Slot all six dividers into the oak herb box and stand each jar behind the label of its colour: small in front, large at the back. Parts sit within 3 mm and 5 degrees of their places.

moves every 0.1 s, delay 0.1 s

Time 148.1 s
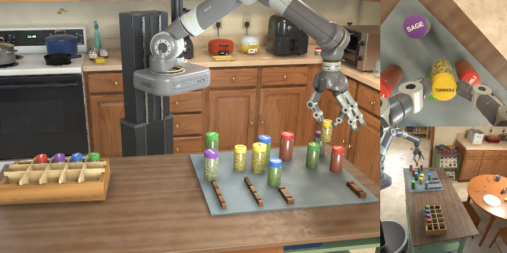C520 R617623593504600497577495436027t500474676i530606671m500525678r470602673e549518660

R438483492e469467506
R435490491e469471505
R435495492
R434498492
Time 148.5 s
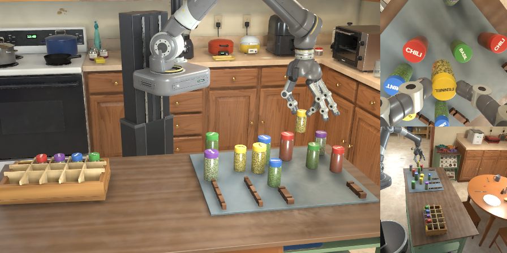C520 R591615590504600497577495437026t500474675i530606672m500524678r470595676e534502663

R434500491500499501500
R434501491
R435502492
R435502492501499501500
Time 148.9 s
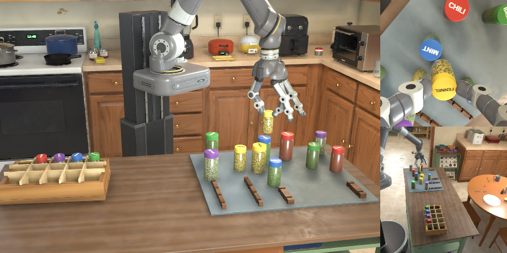C520 R562615586504600497578495437026t500474675i530606672m500524678r470595676e519493662

R435501492
R435501491e478492498
R435501491500500501500
R436502492500499501500
